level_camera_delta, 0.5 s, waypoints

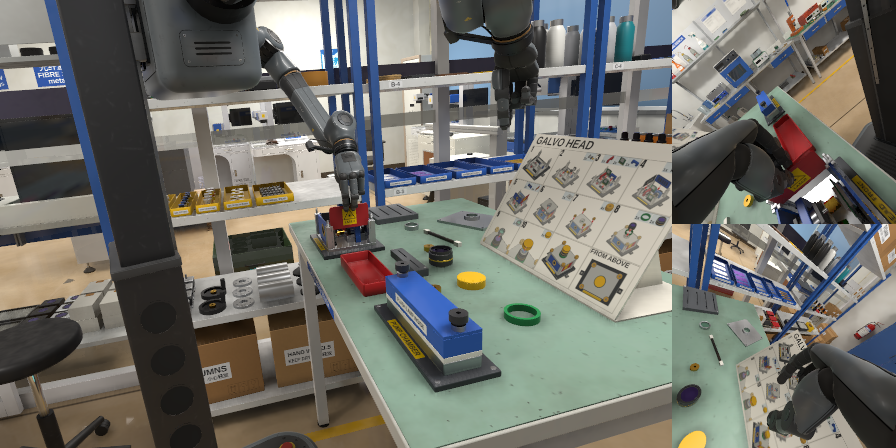R 321 56 808, -1 100 -1, 59 1 81, 23, tips 17 19 124, 26 73 125, 6 44 75, -13 40 67. L 10 249 1037, 1 100 -4, -18 4 98, 0, tips 17 -40 123, 24 -54 124, 6 -53 125, -14 -43 56. Base. Camera 377, -2 28 96, 100 8 0

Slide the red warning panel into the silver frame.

R500500500500500500499t500500500i500500500m500500499r500500500 L500507499500500500501t504473487i499517492m500514492r500500500
